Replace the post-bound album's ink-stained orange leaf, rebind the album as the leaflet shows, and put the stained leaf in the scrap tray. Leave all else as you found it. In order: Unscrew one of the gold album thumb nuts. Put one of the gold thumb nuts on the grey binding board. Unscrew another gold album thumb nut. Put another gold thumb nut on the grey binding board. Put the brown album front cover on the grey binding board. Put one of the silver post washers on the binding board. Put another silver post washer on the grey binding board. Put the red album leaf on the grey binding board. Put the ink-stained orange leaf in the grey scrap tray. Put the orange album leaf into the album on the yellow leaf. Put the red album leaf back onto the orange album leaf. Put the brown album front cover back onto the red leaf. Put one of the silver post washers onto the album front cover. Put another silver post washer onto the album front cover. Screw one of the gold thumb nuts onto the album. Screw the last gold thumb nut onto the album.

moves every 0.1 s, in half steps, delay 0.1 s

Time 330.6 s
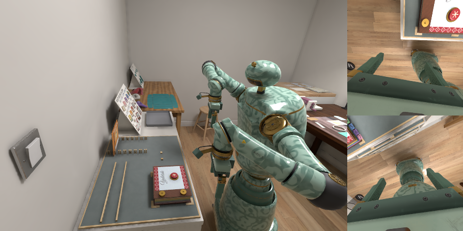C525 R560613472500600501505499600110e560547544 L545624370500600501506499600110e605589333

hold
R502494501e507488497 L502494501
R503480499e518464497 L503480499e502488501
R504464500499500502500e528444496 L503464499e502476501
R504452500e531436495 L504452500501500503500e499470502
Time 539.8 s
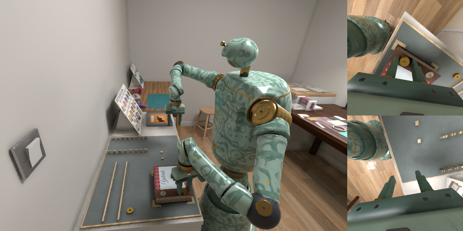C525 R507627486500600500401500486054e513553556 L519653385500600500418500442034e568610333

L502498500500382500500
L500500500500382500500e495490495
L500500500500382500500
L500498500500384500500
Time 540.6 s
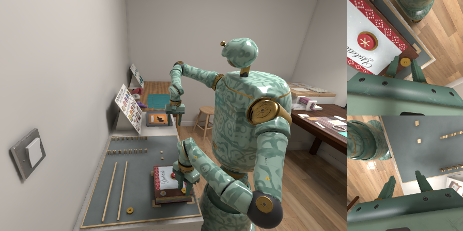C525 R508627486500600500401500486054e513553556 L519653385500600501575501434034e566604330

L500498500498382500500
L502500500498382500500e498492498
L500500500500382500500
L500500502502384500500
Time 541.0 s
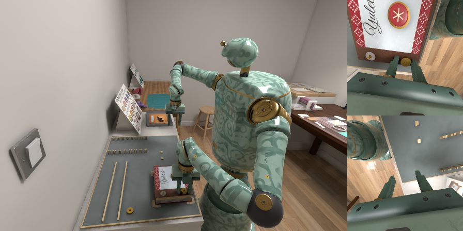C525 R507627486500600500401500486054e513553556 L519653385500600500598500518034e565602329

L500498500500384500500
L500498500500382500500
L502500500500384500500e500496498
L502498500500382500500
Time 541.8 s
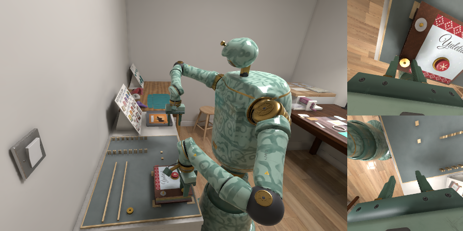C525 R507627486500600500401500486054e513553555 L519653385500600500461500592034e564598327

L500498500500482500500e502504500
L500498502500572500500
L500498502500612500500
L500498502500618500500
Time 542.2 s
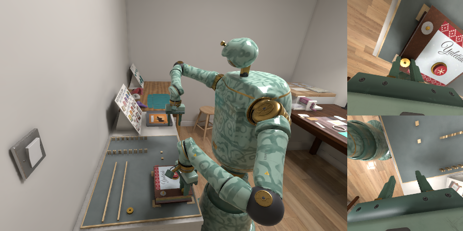C525 R507627486500600500401500486054e513553555 L519653385500600500467500594024e564598327

L500498500500618500500
L500498500502616500500e506512503
L500500500502618500500
L500498500500618500500
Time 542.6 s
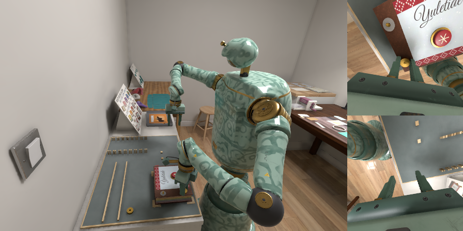C525 R508627486500600500401500486054e513553556 L519653386500600501553499585024e565600328

L500500498498618500500
L500500498500616500500
L500500498500616500500e506512503
L498500498500618502500
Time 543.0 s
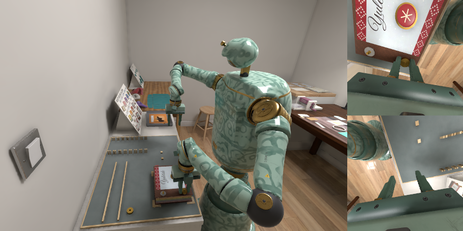C525 R508627486500600500401500486054e513553556 L519653386500600501599500511023e565601329

L498500498500618502500
L498500498500616502500
L496500498500616502500e505514505
L496500498500618502500
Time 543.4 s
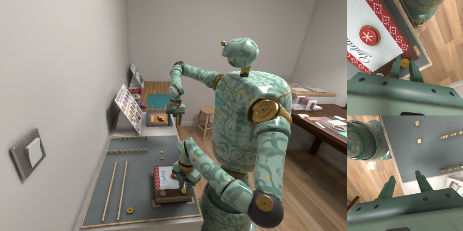C525 R508627486500600500401500486054e513553555 L520653386500600501571500429023e566603329

L496500498500618502500
L494500499500618502500e505514509
L494500501500618502500
L494500501500618502500
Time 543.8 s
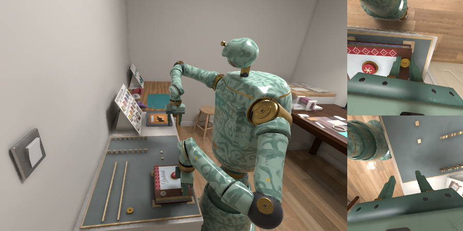C525 R508627486500600500401500486054e513553555 L520653385500600500488500401023e567606331

L494500501500618500500e505516507
L496500502502616500500
L496500502502616500500
L496500502502610500500e505518511
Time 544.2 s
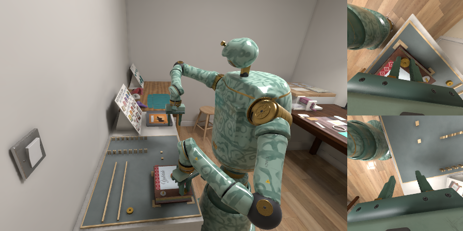C525 R508627486500600500401500486054e513553555 L519653385500600500415500447023e568609332

L496500504502568500500
L498500504502524500500
hold
hold
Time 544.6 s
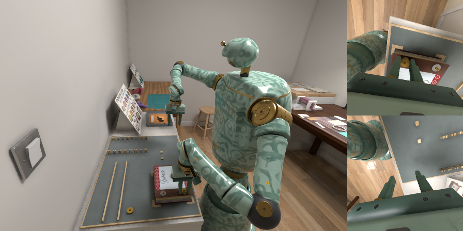C525 R508627486500600500401500486054e513553555 L519653385500600500401500486023e569611333

hold
L500500500500500500500
hold
hold
hold
L500500500500500500500
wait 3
L500500500500490500515
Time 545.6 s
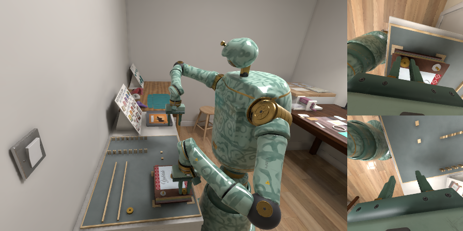C525 R508627486500600500401500486054e513553556 L519653385500600500401500487023e569611333

L500500502500448502511
L498500504500404502500
L498498502500384500500e493488495
L500498500500382500500
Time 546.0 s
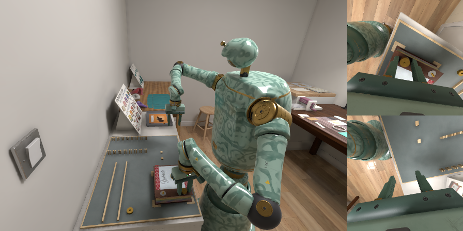C525 R507627486500600500401500486054e513553556 L519653385500600500413500451034e568610333

L502498500500382500500
L502498500500384502500e497490492
L500500500500382502500
L500500500500384500500
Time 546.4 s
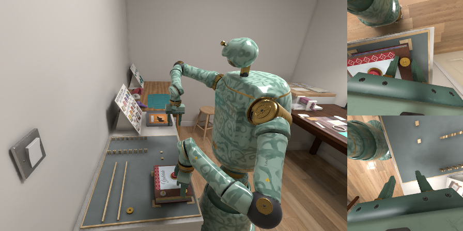C525 R507627486500600500401500486054e513553555 L519653385500600500485500401034e567607331

L500498500500384500500
L500498500500382500500e498492496
L502500500500382500500
L502500502500384500500
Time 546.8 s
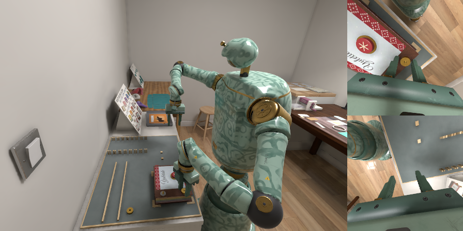C525 R507627486500600500401500486054e513553556 L519653385500600501568500426034e566604330

L500498502500382500500
L500498500500382500500e498494498
L500500500500384500500
L502500500500384500500
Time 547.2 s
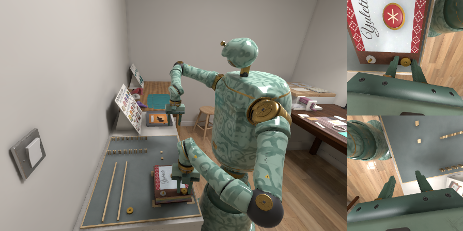C525 R507627486500600500401500486054e513553556 L519653385500600500600500507034e566602329

L500498500500382500500
L500498500500382500500
L502500500500382500500
L502500500500384500500e500498498
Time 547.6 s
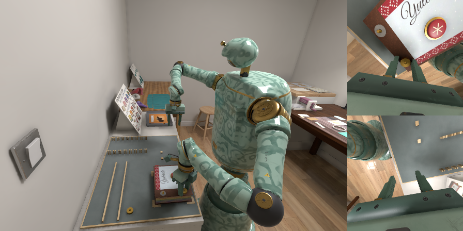C525 R507627486500600500401500486054e513553555 L519653385500600500557500582034e565600328

L500498500500382500500
L500498502500382500500
L500500500500384500500
L500500500500400500466
